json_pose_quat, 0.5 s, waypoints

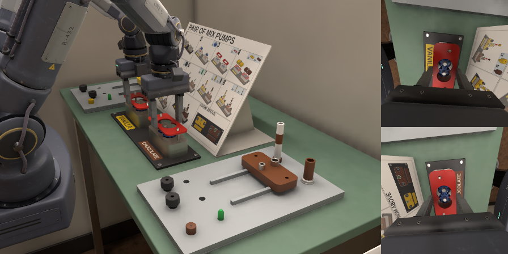R 418 -101 66, 0 0 -100, -100 0 0, 57. L 418 98 63, 1 0 -100, 100 1 1, 57. Base. Camera 83 -877 439, 42 80 -42, 88 -47 -1
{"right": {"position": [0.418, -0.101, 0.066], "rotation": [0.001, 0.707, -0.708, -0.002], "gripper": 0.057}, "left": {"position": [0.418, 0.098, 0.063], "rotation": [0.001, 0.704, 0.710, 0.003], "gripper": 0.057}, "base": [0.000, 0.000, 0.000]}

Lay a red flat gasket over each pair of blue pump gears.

{"right": {"position": [0.418, -0.101, 0.063], "gripper": 0.047}, "left": {"position": [0.418, 0.098, 0.062], "gripper": 0.047}}
